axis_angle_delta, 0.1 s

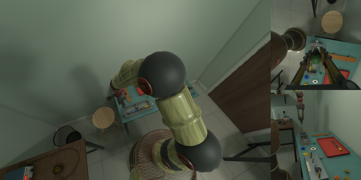R 428 237 973, -2 -1 -100, 91 41 -2, 31. Base. Camera 47 185 1745, 55 -8 -83, -15 -99 0

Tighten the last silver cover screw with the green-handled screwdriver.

position: -0.4 -0.3 0.0; rotation: 0.00 0.00 1.00 31.0; gripper: 0.1
base: 0.0 0.0 0.0
